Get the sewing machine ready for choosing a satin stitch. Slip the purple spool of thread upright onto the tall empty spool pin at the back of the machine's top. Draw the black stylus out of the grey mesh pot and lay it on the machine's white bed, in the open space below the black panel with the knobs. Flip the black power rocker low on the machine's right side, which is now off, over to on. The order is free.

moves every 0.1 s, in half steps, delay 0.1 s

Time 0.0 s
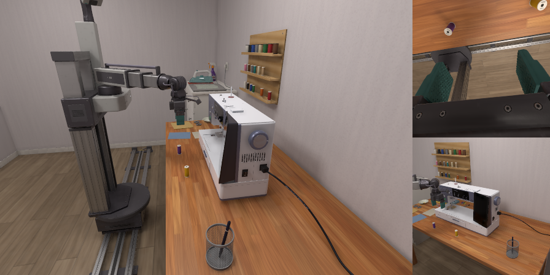C522 R465587517500600500518500402094e444538531

hold
B500498500
B500494500
B500487500
B500479499
B500472499
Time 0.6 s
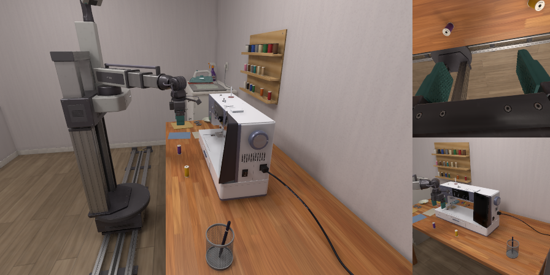C522 R466587513500600500518500402094e445538526

B499466499
B499460499
B500454499
B500449499
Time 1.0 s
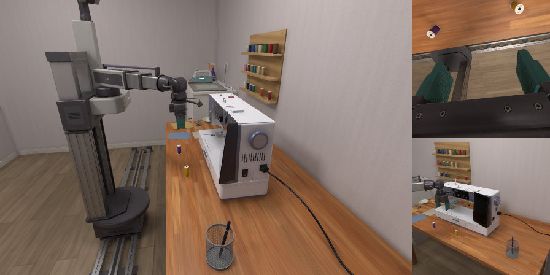C522 R468587498500600500518500402094e448538510

B499444499
B499440499
B500435498
B500432498
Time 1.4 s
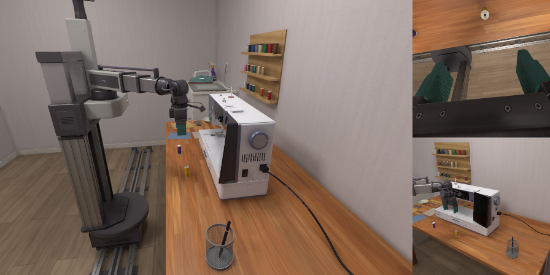C522 R471587474500600500517500402094e451538485

B500429498
B500426499
B500425498
B500424498
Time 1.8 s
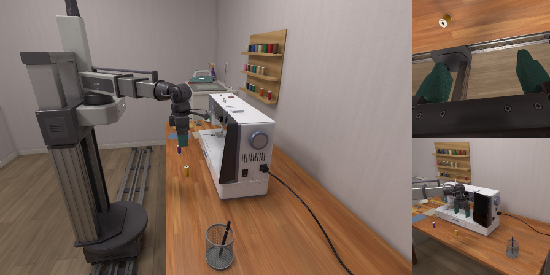C522 R476587444500600500517500401094e456538455

B500423498
B500422498
B500424498
B501425498
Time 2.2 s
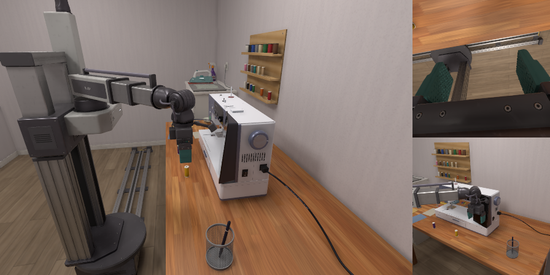C522 R481587412500600500516500401094e461538423

B501428499
B500431499
B500434498
B501437498
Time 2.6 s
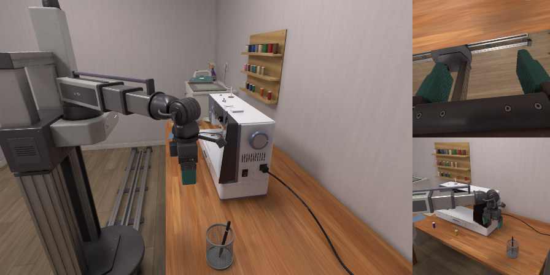C522 R485587382500600500516500401094e466538394

B501442499
B501446499
B501452499
B500457499
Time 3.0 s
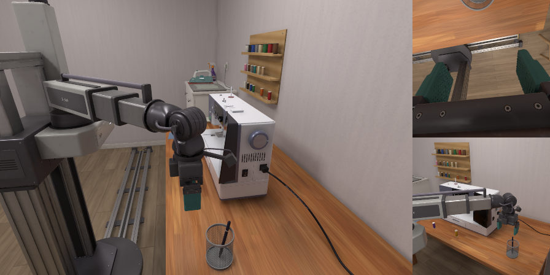C522 R489587358500600500515500401094e469538371

B500463499
B501469499
B501476499
B500483500
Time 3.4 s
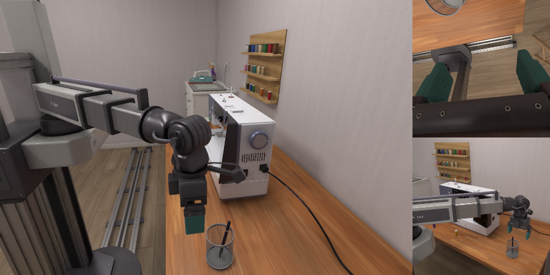C522 R492587344500600500515500401094e472538357

B500490500
hold
hold
hold
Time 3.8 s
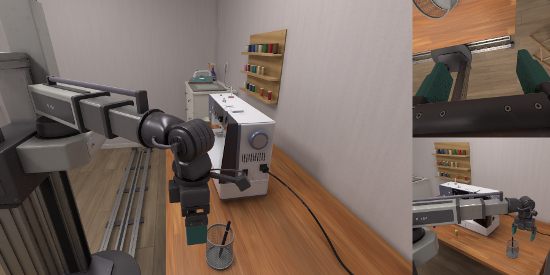C522 R492587340500600500515500401094e472538355

hold
hold
R516500520506502498460
R534498547512502497460
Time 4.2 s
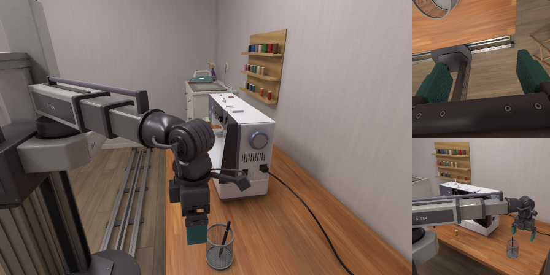C522 R492587340500600500515500401094e472538355

R559498579521504495460
R572496601528504495460
R583492618534506496460
R586488623535504498460
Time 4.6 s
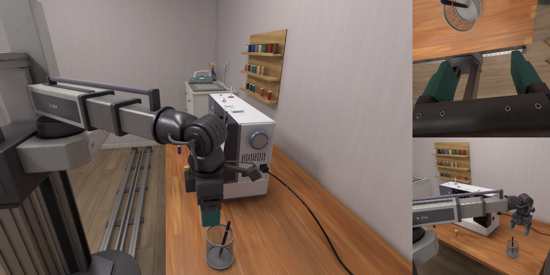C522 R504586356503599514513514402070e482538363

R585484624536504500460
R583480625537504501460
R580478625538504503460
R581474626539504505462
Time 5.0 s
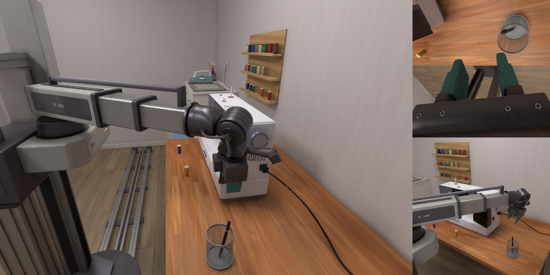C522 R520583379504593536510536407034e497538373

R579472623538502506500
R574470616536502510500
R563472600530500509500
R551474579524500508500
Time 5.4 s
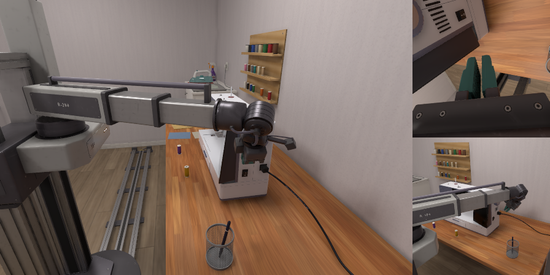C522 R534578402500582557506556418000e512538384

R534480554518500505500
R522486536512500504500
R512492518
R507496510503500501500
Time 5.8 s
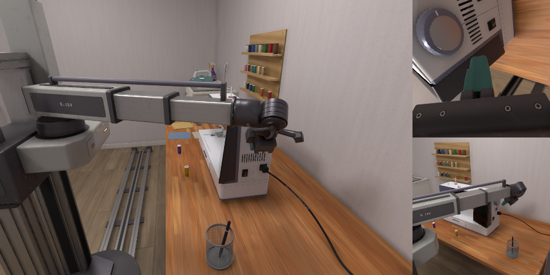C522 R541575412497576565504565424000e518538387

R502498503503500501500
R501498502
hold
hold
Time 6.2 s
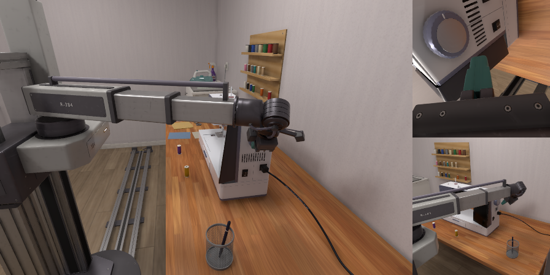C522 R541575413497575566504566425000e519538387

hold
R500504500
R500512500e498512501
R500526500e498526501
R500540500e498538501
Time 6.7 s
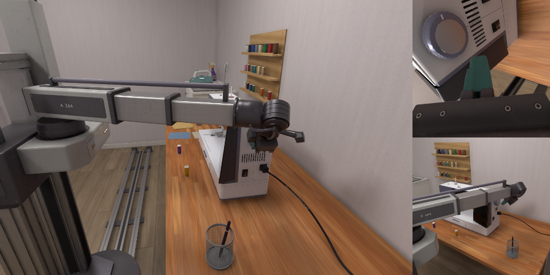C522 R541577413497575566504566425000e519540387

R500554500e499548503
R500564500e499550506
R500562500e499550506
R500562500e498550504
